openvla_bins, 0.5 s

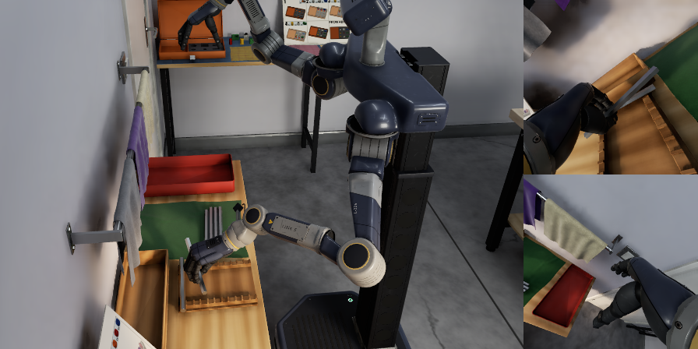R -193 -412 1678, -1 84 54, -99 5 -11, 96, tips 15 -12 123, 21 106 124, 4 106 125, -13 107 122, -28 104 102. L -173 268 1422, -27 84 47, 94 12 32, 0, tips 16 -43 122, 21 -55 124, 4 -55 123, -12 -56 120, -27 -53 109. Base. Camera 1057, 1 -84 -54

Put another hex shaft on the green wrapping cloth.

128 128 128 128 128 128 255 128 128 128 128 128 128 128 128 128 128 128 128 128 128 128 136 98 153 128 150 118 0 128 129 129 128 128 128 128 128 128 128 128 128 128 128 128 128 128 128
